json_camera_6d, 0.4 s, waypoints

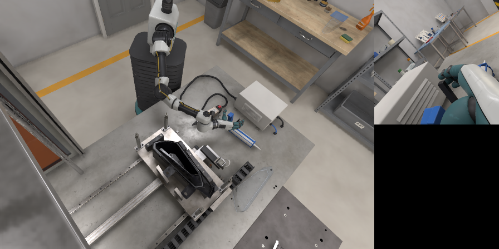R 299 -53 1285, 61 -53 59, 78 54 -31, 96, tips 15 -17 120, 21 110 121, 4 111 123, -13 111 119, -28 109 99. Base. Camera 1182, 11 -50 -86
{"arm": {"position": [0.299, -0.053, 1.285], "rotation": [0.154, -0.648, -0.746, 0.779, 0.544, -0.312], "gripper": 0.096, "thumb": [0.015, -0.017, 0.120], "index": [0.021, 0.110, 0.121], "middle": [0.004, 0.111, 0.123], "ring": [-0.013, 0.111, 0.119], "little": [-0.028, 0.109, 0.099]}, "base": [0.000, 0.000, 0.000]}

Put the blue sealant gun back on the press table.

{"arm": {"position": [0.295, -0.048, 1.281], "rotation": [0.470, -0.779, -0.414, 0.769, 0.592, -0.240], "gripper": 0.096, "thumb": [0.015, -0.017, 0.120], "index": [0.021, 0.110, 0.121], "middle": [0.004, 0.111, 0.123], "ring": [-0.013, 0.112, 0.119], "little": [-0.028, 0.109, 0.099]}, "base": [0.000, 0.000, 0.000]}
